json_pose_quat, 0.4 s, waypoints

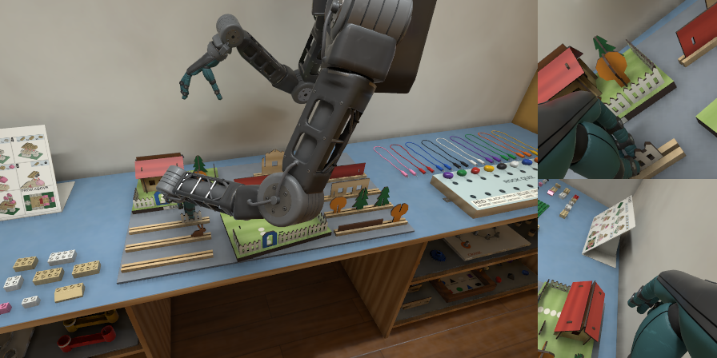R 459 -160 356, 0 0 -100, 100 0 0, 96, tips 15 -12 123, 21 106 124, 4 106 125, -13 107 122. L 466 83 53, 0 0 -100, -31 95 0, 0, tips 16 -41 124, 22 -56 125, 4 -56 124, -10 -40 67. Base. Camera 149 807 705, 7 -82 -57, -100 -9 0
{"right": {"position": [0.459, -0.160, 0.356], "rotation": [0.000, -0.707, -0.707, 0.000], "gripper": 0.096, "thumb": [0.015, -0.012, 0.123], "index": [0.021, 0.106, 0.124], "middle": [0.004, 0.106, 0.125], "ring": [-0.013, 0.107, 0.122]}, "left": {"position": [0.466, 0.083, 0.053], "rotation": [0.001, -0.158, 0.987, 0.000], "gripper": 0.000, "thumb": [0.016, -0.041, 0.124], "index": [0.022, -0.056, 0.125], "middle": [0.004, -0.056, 0.124], "ring": [-0.010, -0.040, 0.067]}, "base": [0.000, 0.000, 0.000]}

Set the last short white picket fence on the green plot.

{"left": {"position": [0.464, 0.082, 0.068], "thumb": [0.016, -0.054, 0.119], "index": [0.021, -0.052, 0.124], "middle": [0.005, -0.049, 0.120], "ring": [-0.010, -0.040, 0.066]}}
